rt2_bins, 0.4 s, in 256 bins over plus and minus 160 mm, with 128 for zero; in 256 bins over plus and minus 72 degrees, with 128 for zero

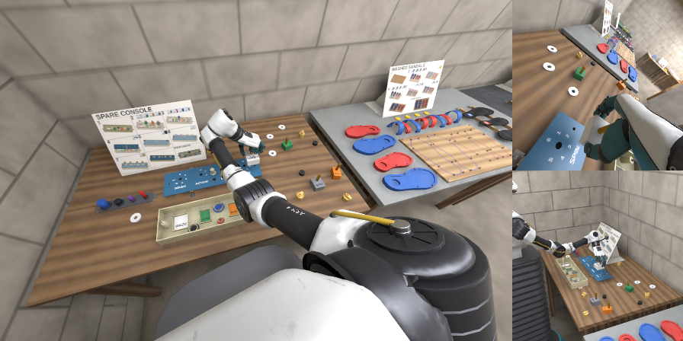R 562 -244 137, 0 0 -100, -18 -98 0, 51, tips 15 13 124, 24 79 125, 6 79 125, -10 43 56, -22 42 51. Base. Head -25 52. Camera 62 -35 704, 55 -26 -79, -42 -91 0

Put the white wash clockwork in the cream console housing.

0 128 127 128 128 128 128 159 128 128 128 128 128 128 128 128 128 128 128 128 128 128 128 123 145 128 128 128
